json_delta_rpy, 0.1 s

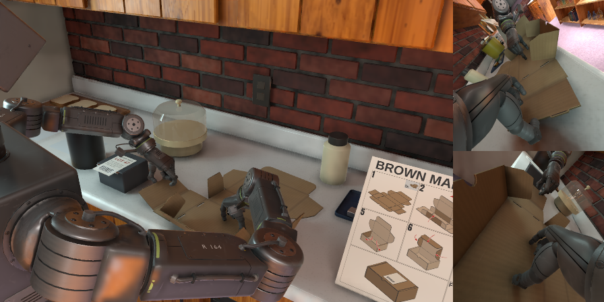R 560 -37 913, 1 0 -100, 23 97 0, 45, tips 12 0 104, 12 79 104, 5 36 63, -8 34 56, -18 33 50. L 544 233 934, 3 -7 -100, -29 95 -7, 33, tips 12 -7 92, 13 -68 91, 5 -37 62, -8 -34 55, -18 -33 50. Base. Camera -91 -614 1589, 65 60 -46, 68 -74 0

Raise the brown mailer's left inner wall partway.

{"right": {"position": {"x": -0.4, "y": 0.0, "z": 0.3}}, "left": {"position": {"x": 0.3, "y": -8.9, "z": 6.9}, "grip": 0.22, "thumb": {"thumb_x": -0.2, "thumb_y": -1.3, "thumb_z": -1.0}}}
